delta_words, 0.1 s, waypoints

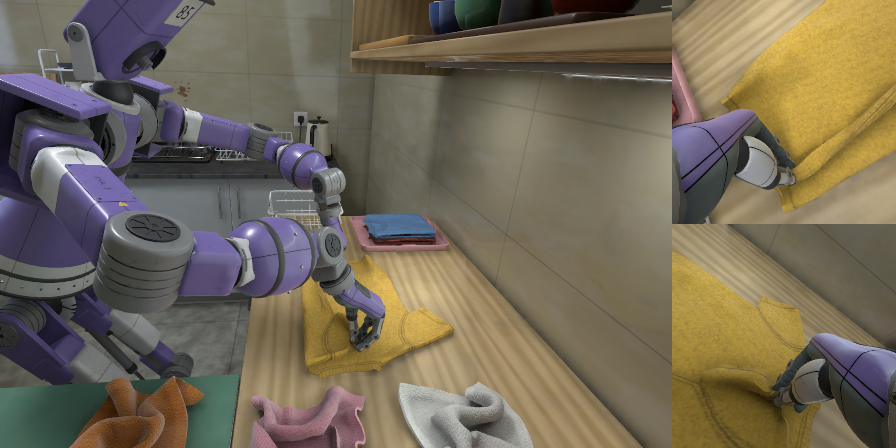R 60 502 627, -10 99 -1, 99 10 11, 0, tips 15 42 126, 23 53 126, 3 52 127, -13 47 122. L -32 503 938, -56 83 -6, -82 -56 -9, 0, tips 16 -39 126, 21 -54 126, 4 -53 126, -12 -47 122. Base. Camera 528, 1 38 92, 100 -4 0

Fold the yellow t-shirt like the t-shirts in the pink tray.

R right 1 up 1 tipright 3t500496498i498507499m500512499r499514501 L right 3 up 2 away 1 tipright 3 open 6t500506499i500491500m500489500r499485501 B500500500
